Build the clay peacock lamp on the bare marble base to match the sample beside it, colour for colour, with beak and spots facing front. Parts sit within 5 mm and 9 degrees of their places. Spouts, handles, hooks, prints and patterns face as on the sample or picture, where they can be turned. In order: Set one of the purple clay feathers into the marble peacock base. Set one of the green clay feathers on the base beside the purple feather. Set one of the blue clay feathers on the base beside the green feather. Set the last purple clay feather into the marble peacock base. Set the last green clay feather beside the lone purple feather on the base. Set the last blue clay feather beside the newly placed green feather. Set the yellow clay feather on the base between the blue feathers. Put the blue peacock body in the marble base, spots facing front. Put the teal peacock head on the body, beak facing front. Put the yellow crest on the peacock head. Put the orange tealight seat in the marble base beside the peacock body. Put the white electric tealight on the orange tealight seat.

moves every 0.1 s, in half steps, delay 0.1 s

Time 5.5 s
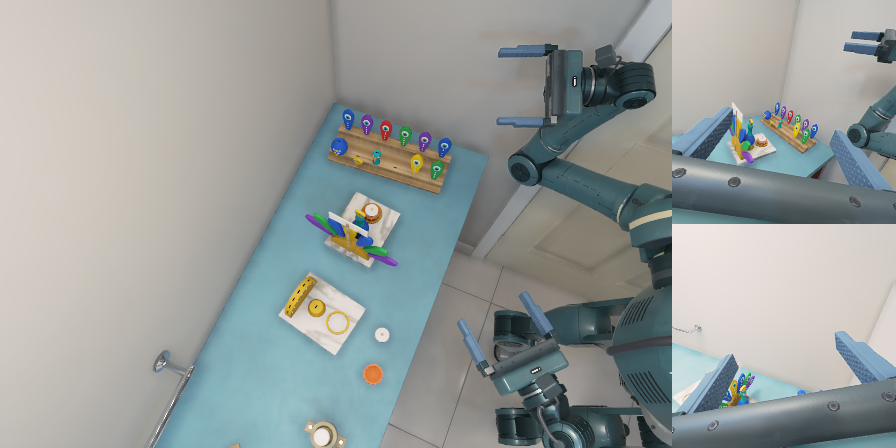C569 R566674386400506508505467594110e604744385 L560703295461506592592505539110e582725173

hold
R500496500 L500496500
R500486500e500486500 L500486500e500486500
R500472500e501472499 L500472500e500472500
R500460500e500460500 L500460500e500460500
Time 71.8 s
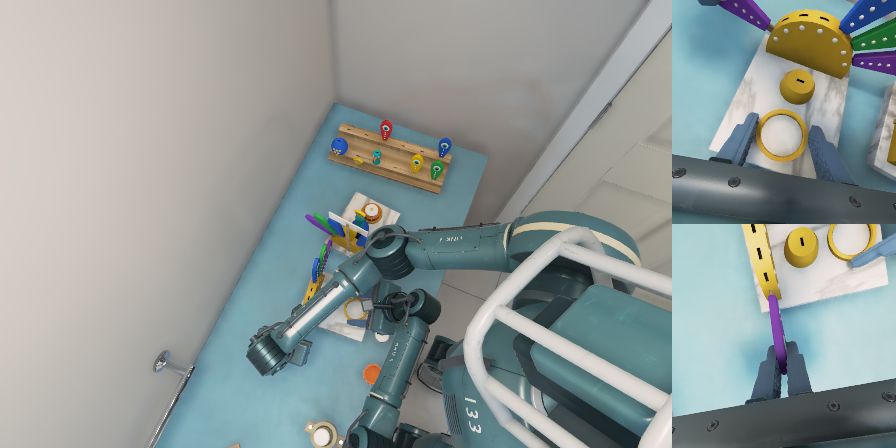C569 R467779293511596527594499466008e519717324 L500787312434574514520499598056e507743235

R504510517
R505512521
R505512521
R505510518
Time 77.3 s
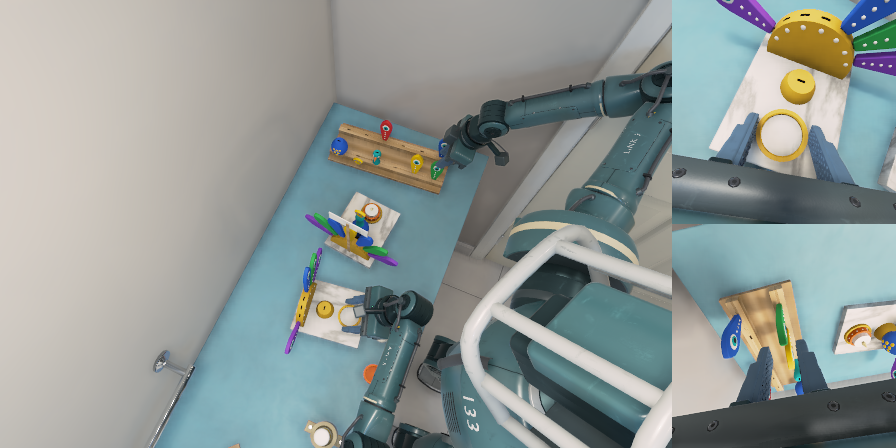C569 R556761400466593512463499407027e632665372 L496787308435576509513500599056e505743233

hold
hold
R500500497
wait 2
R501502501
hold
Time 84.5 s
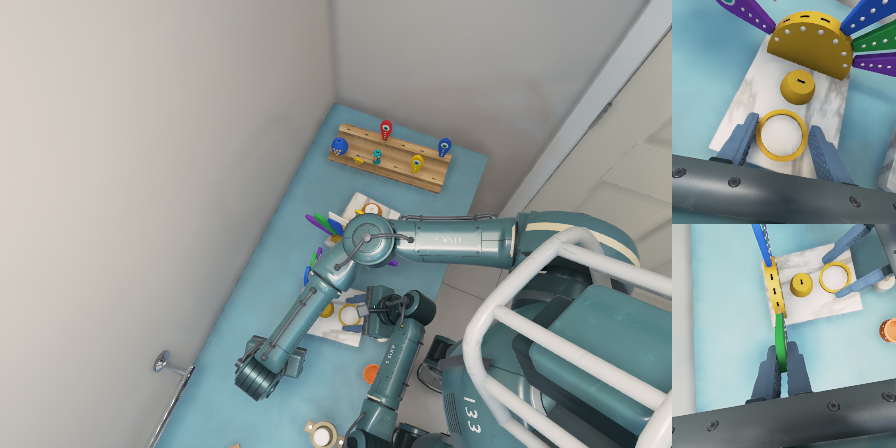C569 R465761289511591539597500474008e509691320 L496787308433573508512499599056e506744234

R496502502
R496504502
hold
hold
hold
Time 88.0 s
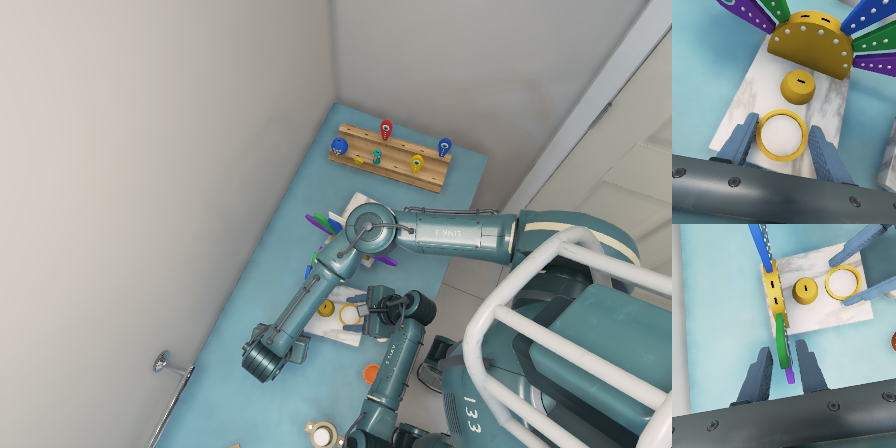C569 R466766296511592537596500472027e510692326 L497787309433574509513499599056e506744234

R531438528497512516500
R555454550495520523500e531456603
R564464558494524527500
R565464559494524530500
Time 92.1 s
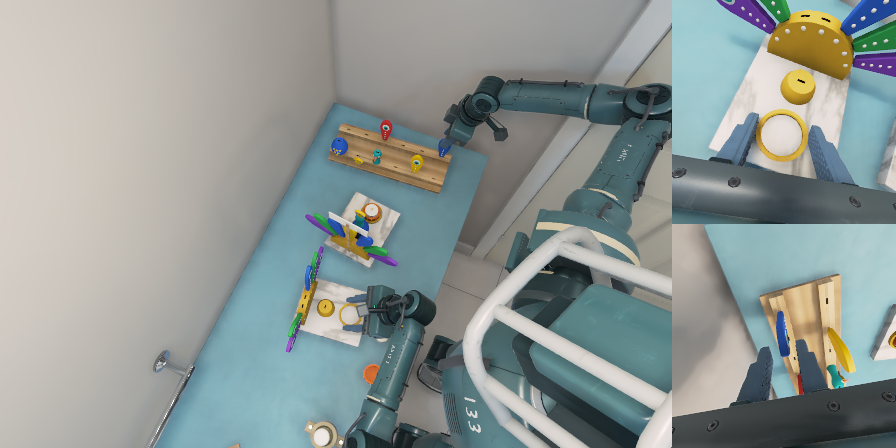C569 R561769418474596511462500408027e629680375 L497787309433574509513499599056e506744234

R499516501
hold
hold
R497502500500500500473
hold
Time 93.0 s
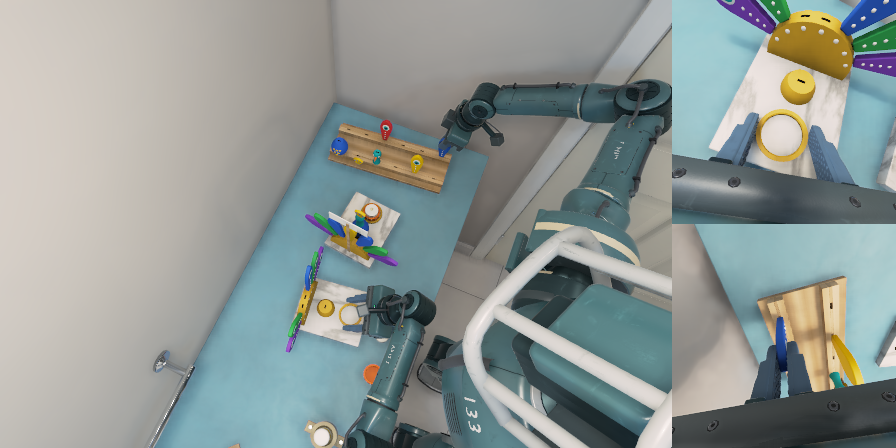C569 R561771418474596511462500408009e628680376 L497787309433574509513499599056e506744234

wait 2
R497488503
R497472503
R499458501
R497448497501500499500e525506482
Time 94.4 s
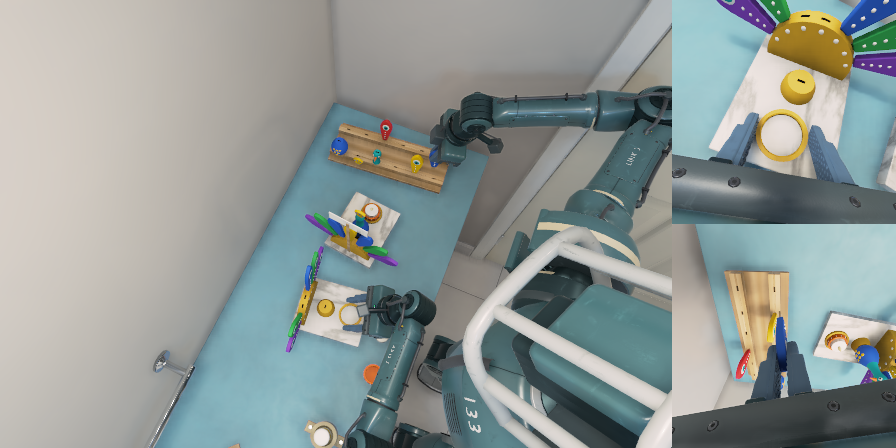C569 R548747392478596515490513401008e633680372 L497787309433574509513499599056e506744234

R456470409505470491500
R456474409505470491500
R456478409504470490500
R456482406502470489500
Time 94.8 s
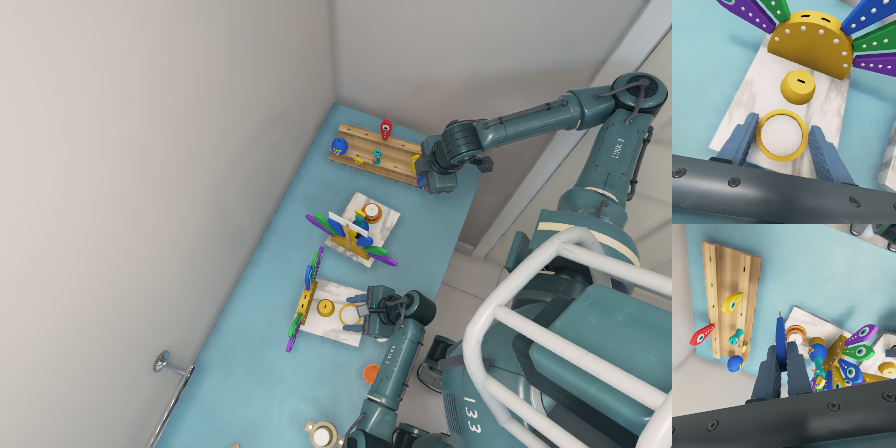C569 R538740372481597515514518403008e622679380 L497787309433574509513499599056e506744234

R454486405502470489500
R454488405502470489500e368482529
R456488406499470489500e362478515
R453488406501470490500
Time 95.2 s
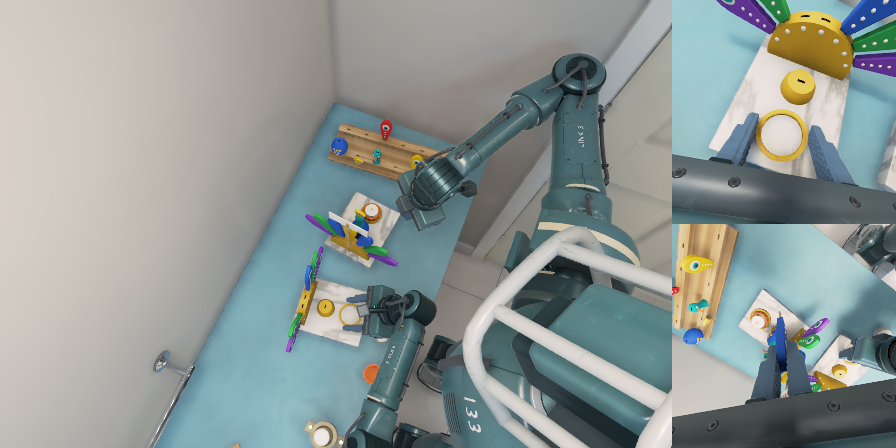C569 R529736350486598514537518409008e595676388 L497787309433574509513499599056e506744234

R450492406502470489500
R445496409501468487500
R435504417499466489500
R425514424499466489500
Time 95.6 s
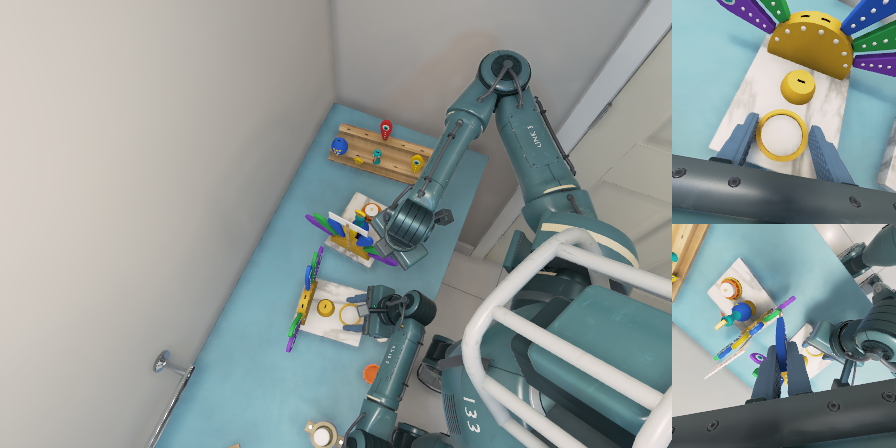C569 R518734329492599512559515421008e562672385 L497787309433574509513499599056e506744234

R418524436501468490500
R411530446500468492500e409506439
R407536456500468492500e423512442
R405540462500468492500e430520437
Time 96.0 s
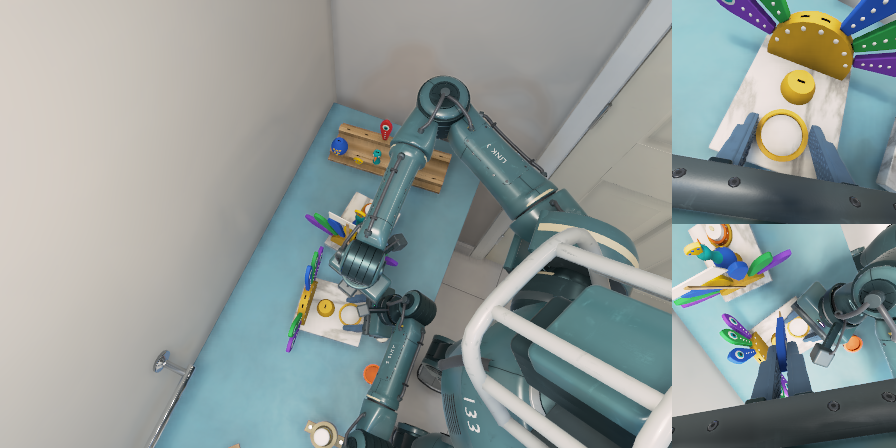C569 R500738314497599511578509438008e538673373 L497787309433574509513499599056e506744234

R406544464500468492500 Le501504493
R405542465500470492500
R411540468501472493500
R421538474500474494500
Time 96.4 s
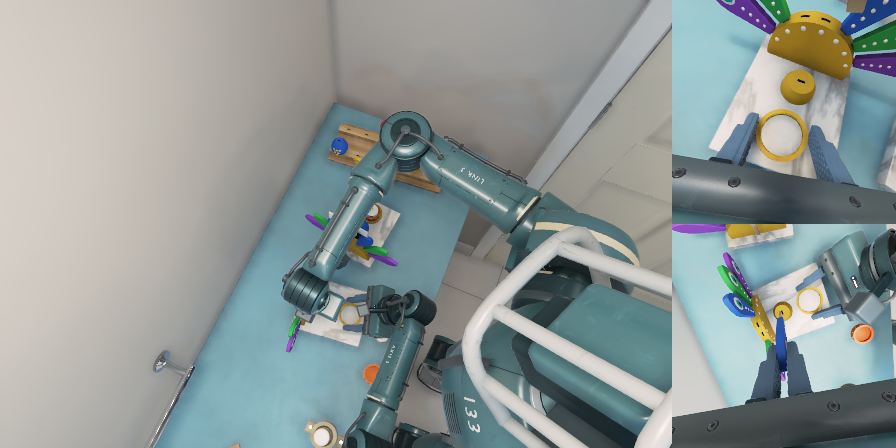C569 R480747305502599511591503458008e523678358 L497787309433574509513499599056e506744234

R448534488500482497500
R475530501499492499500
hold
R496506504
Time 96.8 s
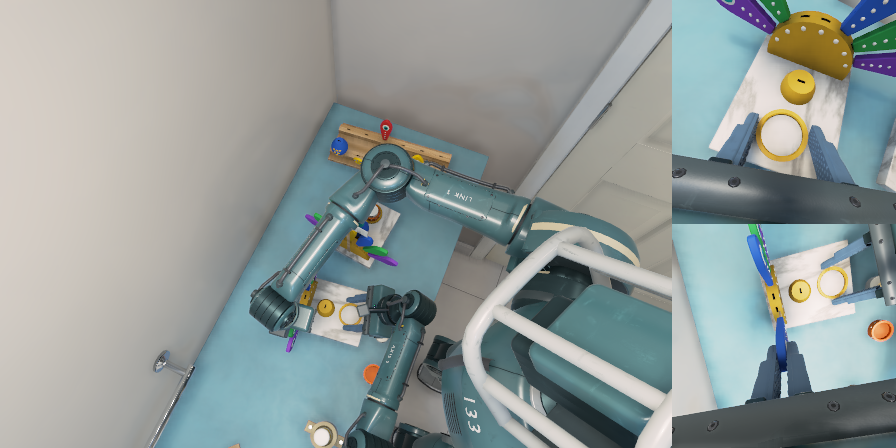C569 R468754301504599511596500471008e517683348 L497787309433574509513499599056e506744234

hold
hold
R499510507499500501500
R499516510497498503500
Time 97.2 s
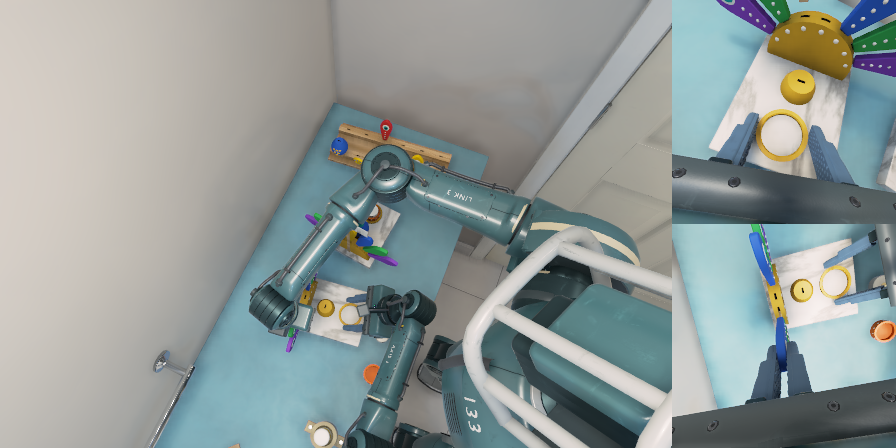C569 R468755302503599511596500471008e517684348 L497787309433574509513499599056e506744234

R499518510
R499518510
R500518508
R500520508
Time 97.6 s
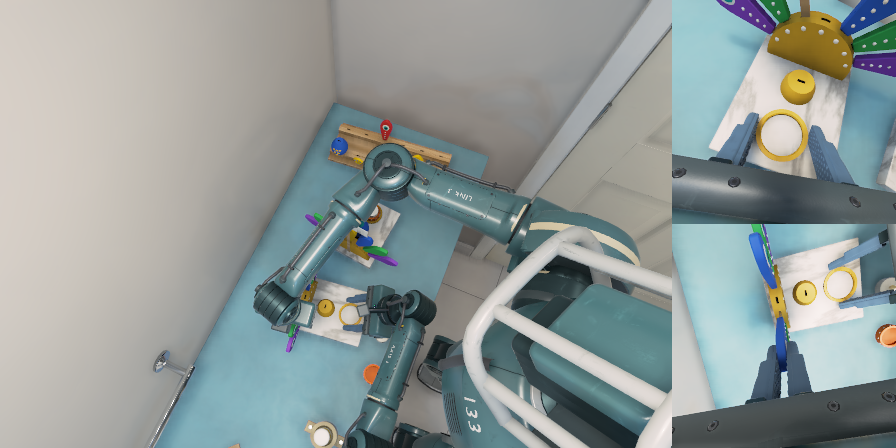C569 R468758303502599510596501472008e518685350 L497787309433574509513499599056e506744234

R501528511
R501532514
R501530514
R501526511
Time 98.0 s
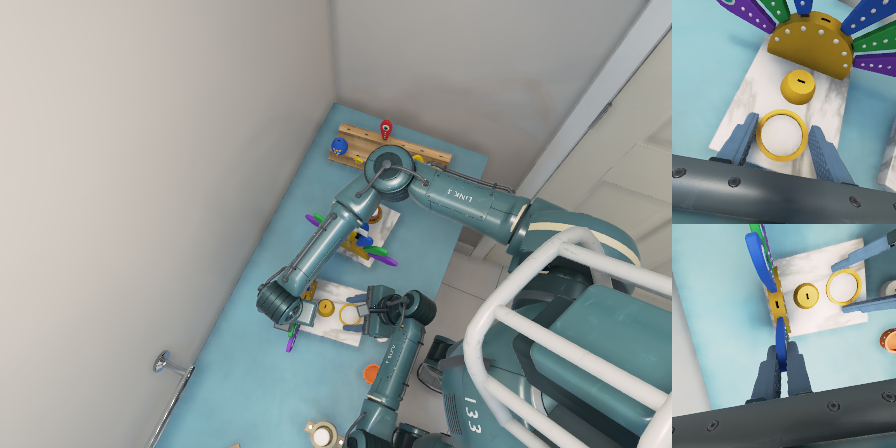C569 R469762305502599510596501472008e519688350 L497787309433574509513499599056e506744234

R501524511
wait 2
R500518508
R499514507
R499508504
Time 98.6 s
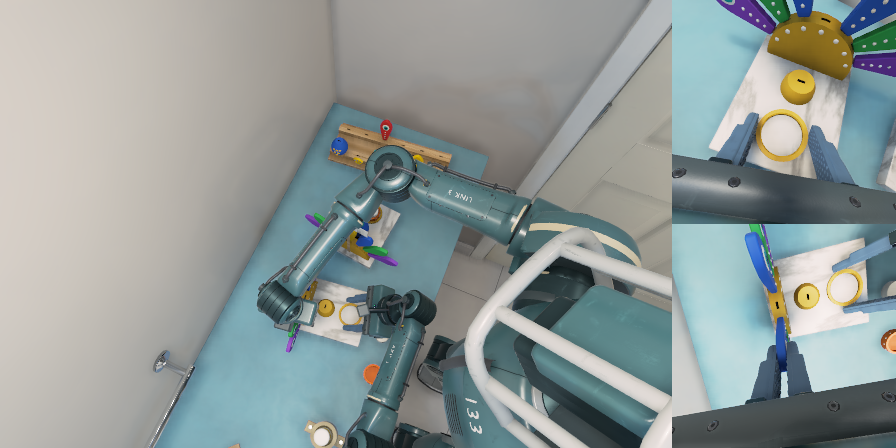C569 R469762305502599510596501472008e519688350 L497787309433574509513499599056e506744234

R497504503499500499519
hold
R499502501
hold
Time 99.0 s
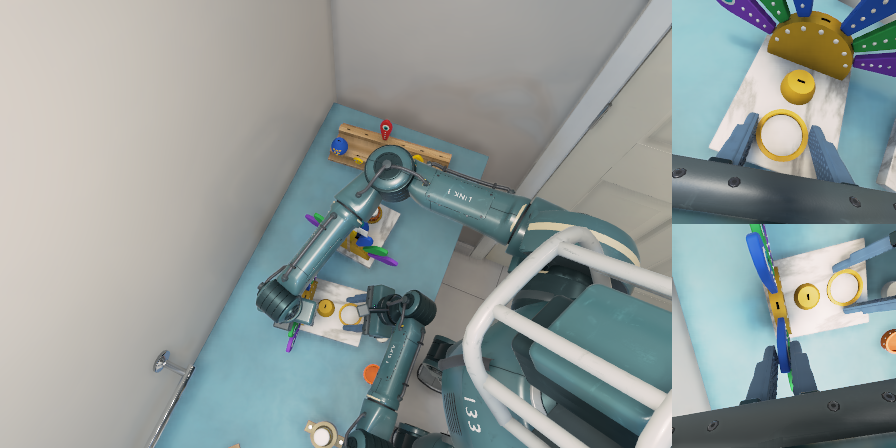C569 R468763305502600510596501472019e519688351 L497787309433574509513499599056e506744234

hold
hold
R499490501
R499474501500502500500
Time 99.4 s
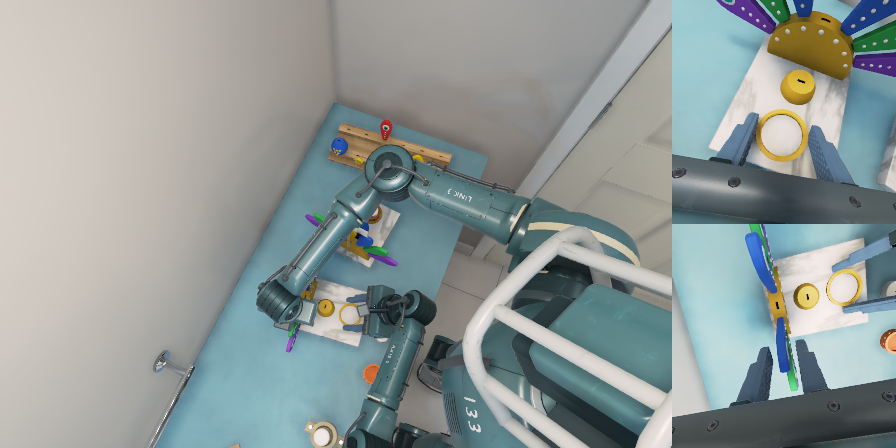C569 R469762305502600510596501472027e519688351 L497787309433574509513499599056e506744234

R502450507500504503500
R508434515500508506500e514454529
R523440537501516511500
R537454555500526518500
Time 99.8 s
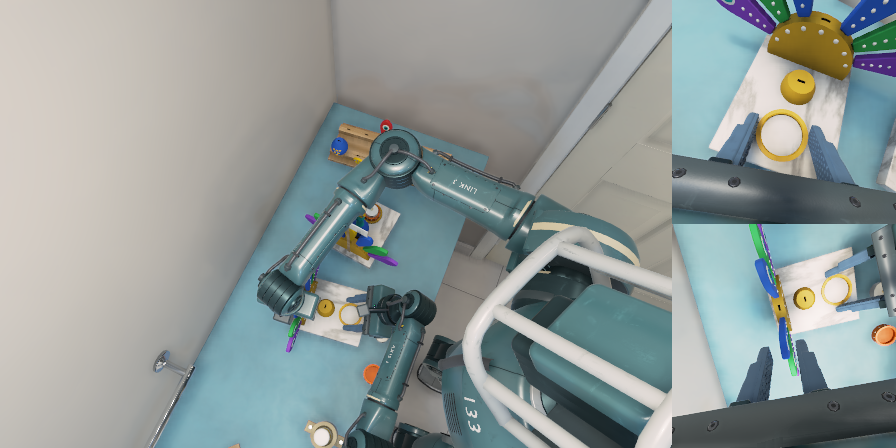C569 R471749309498599510593506465027e523680358 L497787309433574509513499599056e506744234

R541458564498530523500
R543460566500530521500
R543460566498530520500
R543462566498530520500
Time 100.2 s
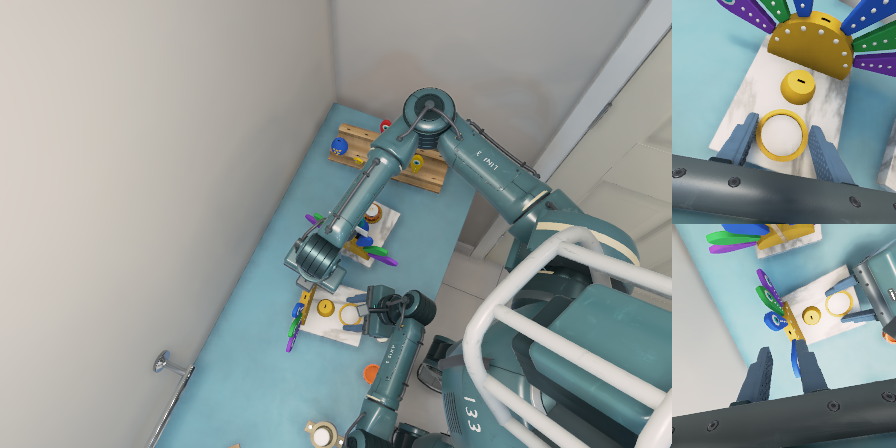C569 R480740321485598511583519447027e534676370 L497787309433574509513499599056e506744234

R545468570500530518500
R550476573497532516500e593490549
R553484578495534514500e601494543
R556494581493534510500e608500536
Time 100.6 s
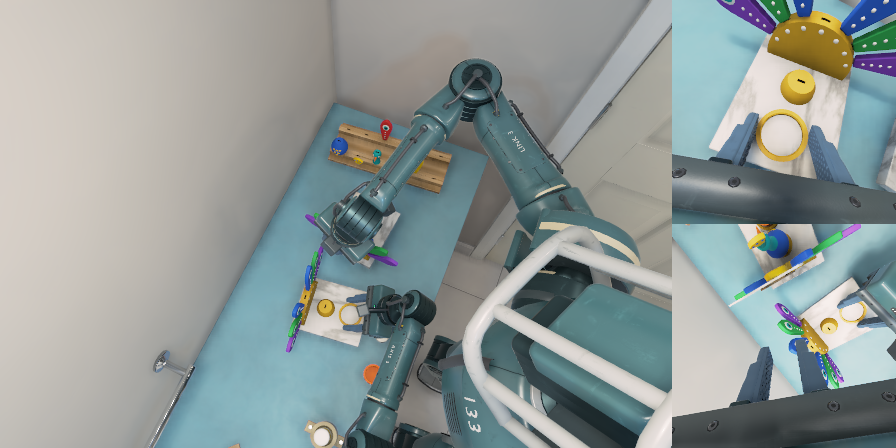C569 R491733337474595514564528428027e554673382 L497787309433574509513499599056e506743234

R561504582493534507500 Le501506493
R562508583493534505500
R562512583490536505500
R562514583490536505500
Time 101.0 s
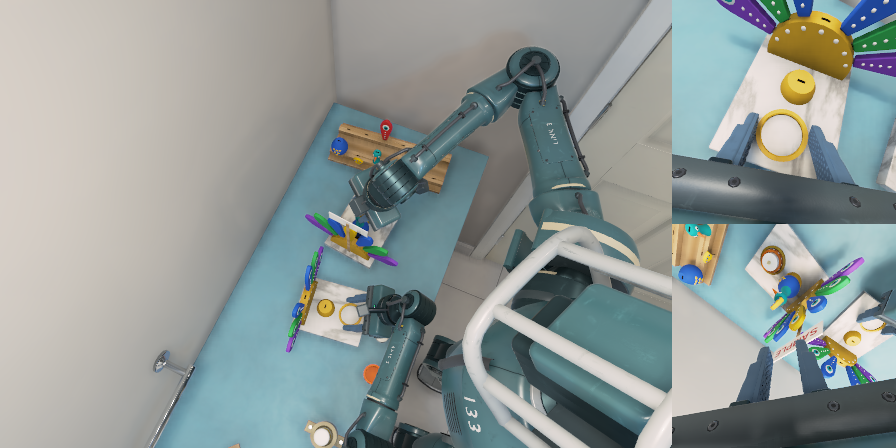C569 R506734355472595516541527413027e579674389 L497787309433574509513499599056e506744234

R559516583490534505500
R561522582490534505500
R559530581487534505500
R556534578488534508500
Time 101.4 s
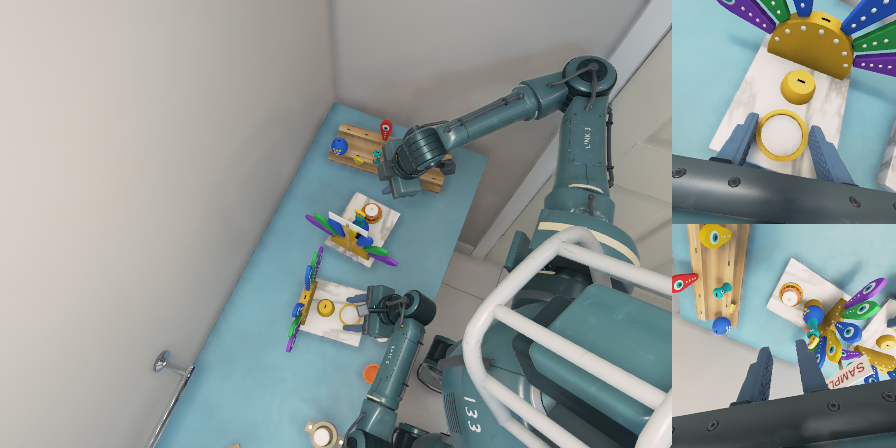C569 R520738373472595516515521403027e604678387 L497787309433574509513499599056e506744234

R556540575488534508500
R555544574488534508500
R552548574486534509500
R550550573486532509500
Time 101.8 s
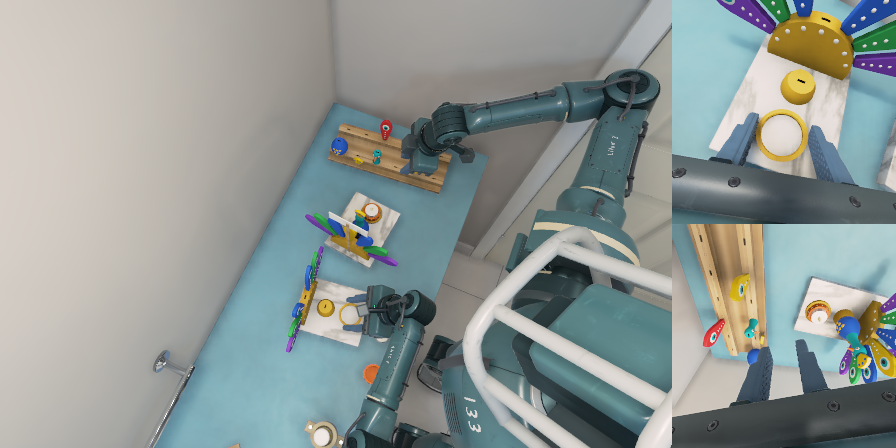C569 R533746390470594514488511401027e621679380 L497787309433574509513499599056e506744234

R546550566489530509500
R538548556490526508500e518504486
R523540537493516505500e504504496
R505530518e493502502
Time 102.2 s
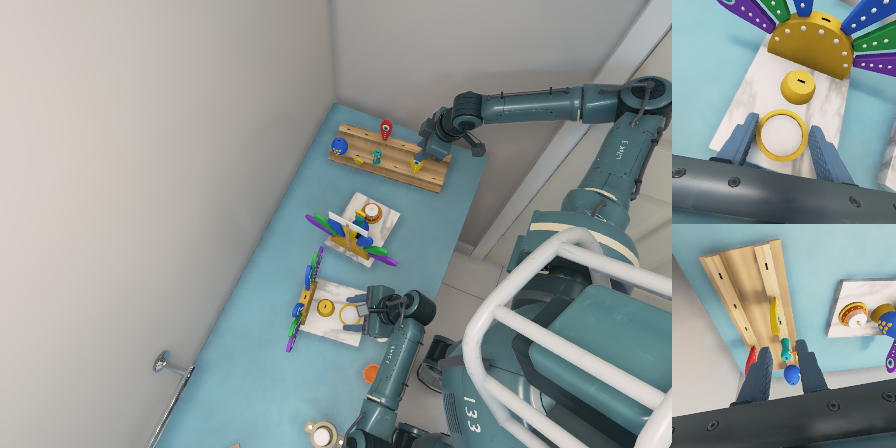C569 R543757404466593513467502406027e628679376 L497787309433574509513499599056e506744234

R497516506500502500500e490502505
hold
hold
hold
R499512501500504500500
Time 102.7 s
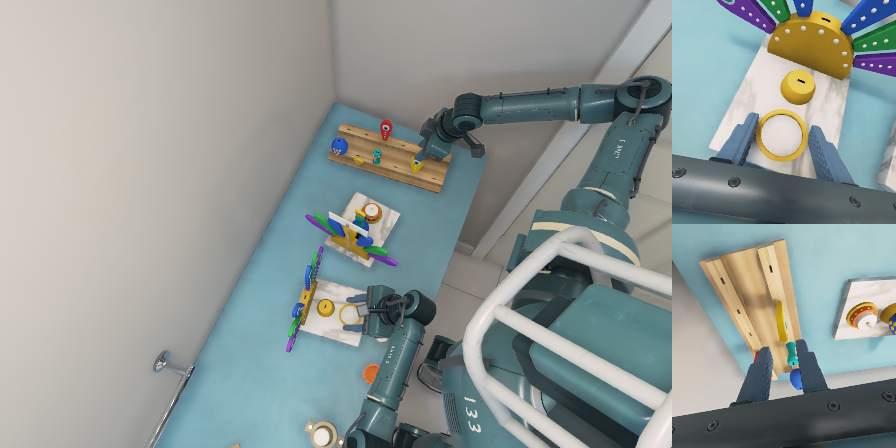C569 R543760405466593514465501406027e627679376 L497787309433574509513499599056e506744234

R496526502499506499500
R492540503499504499500
R490546505500502500500
R494540503
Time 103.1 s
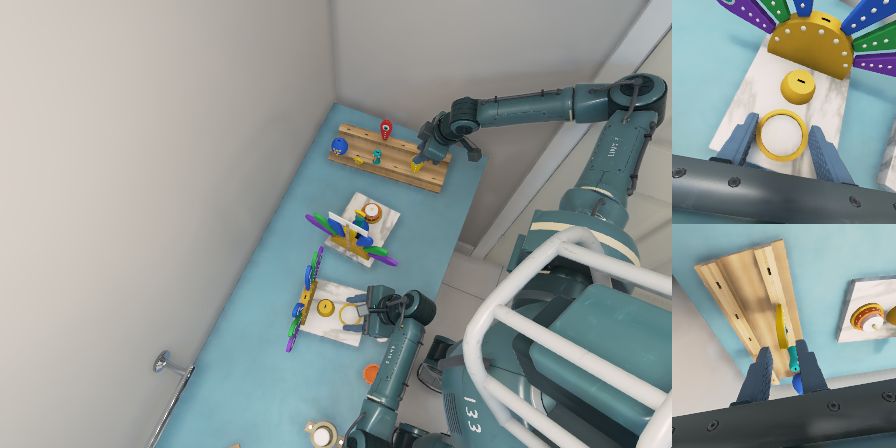C569 R543765405467593514463501407027e624679378 L497787309433574509513499599056e506744234

R496528502
R496516502
hold
hold
